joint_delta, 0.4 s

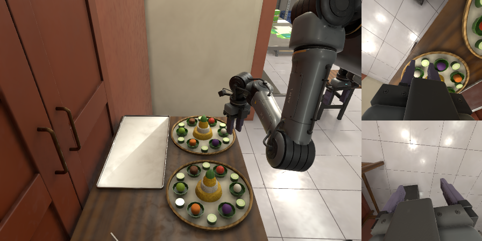R joints 0 0 16 100 -1 -100 -14, 418 -348 851, 0 0 -100, 0 -100 0, 94. L joints -27 15 -7 129 46 -103 160, 258 305 887, 1 0 -100, -21 98 0, 35. Torso joints 525. Base. Camera -469 709 1462, 81 -20 -55, -24 -97 0

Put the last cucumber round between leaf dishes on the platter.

L438587409617436483549559 B500500500
